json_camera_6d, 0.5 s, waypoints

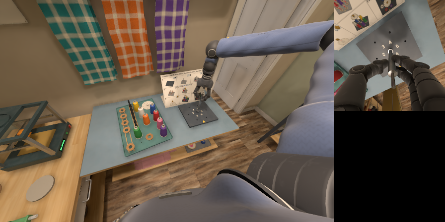R 268 -104 881, 1 68 73, 95 22 -22, 3, tips 0 -13 176, 15 14 177, -15 12 177. Base. Camera 764, 0 -68 -73
{"arm": {"position": [0.268, -0.104, 0.881], "rotation": [0.312, -0.695, 0.648, 0.950, 0.224, -0.217], "gripper": 0.003, "thumb": [0.000, -0.013, 0.176], "index": [0.015, 0.014, 0.177], "middle": [-0.015, 0.012, 0.177]}, "base": [0.000, 0.000, 0.000]}

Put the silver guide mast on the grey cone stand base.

{"arm": {"position": [0.269, -0.104, 0.882], "rotation": [0.692, -0.528, 0.492, 0.722, 0.503, -0.475], "gripper": 0.000, "thumb": [0.000, -0.006, 0.173], "index": [0.015, 0.008, 0.175], "middle": [-0.015, 0.008, 0.175]}, "base": [0.000, 0.000, 0.000]}
